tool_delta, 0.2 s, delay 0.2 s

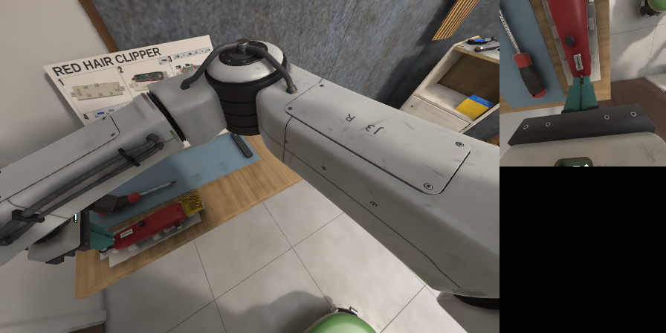R -317 390 82, 0 100 0, 50 0 -87, 6. Base. Head -28 54. Camera 1302, 0 81 58, 100 0 0

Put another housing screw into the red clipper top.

R500500505500500500494 B500500500
